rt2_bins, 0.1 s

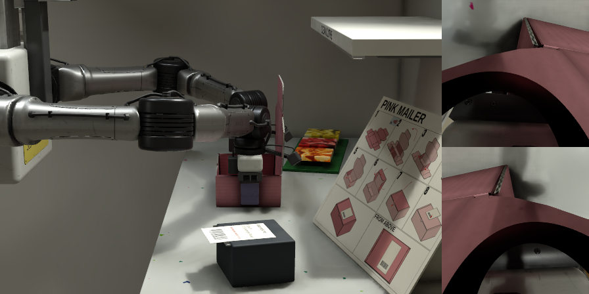R 569 -23 24, 0 0 -100, 0 -100 0, 26. L 570 188 25, 0 0 -100, -1 -100 0, 22. Base. Camera 528 -1614 502, -1 97 -22, 100 1 0

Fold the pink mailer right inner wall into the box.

0 128 128 129 128 128 128 184 128 128 129 128 128 128 184 128 128 128
